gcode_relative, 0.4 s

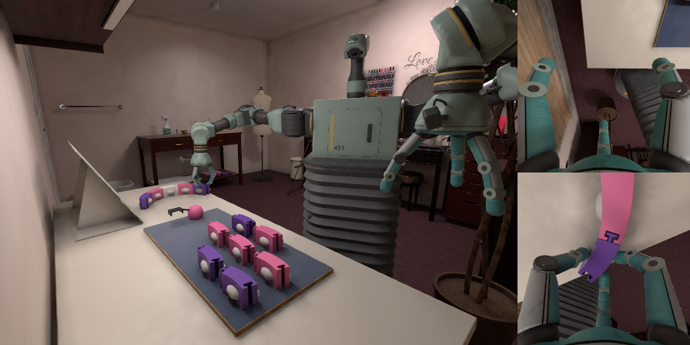R 54 -650 44, 6 -1 -100, -100 -1 -6, 39, tips 0 -33 147, 21 13 145, -21 13 144. L 547 144 232, 0 0 -100, 0 -100 0, 142, tips 0 82 147, 71 -41 147, -71 -41 147. Base. Camera 1026 7 356, -91 -35 -22, -35 94 -2

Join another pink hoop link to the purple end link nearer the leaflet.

T1 G91 G1 X3.6 Y3.3 Z28.2 A0.0 B0.0 C0.5 S63.2
T1 M100 (thumb) 0.0 -4.3 0.0
T1 M100 (index) 8.7 3.9 1.5
T1 M100 (middle) -8.9 4.5 1.5
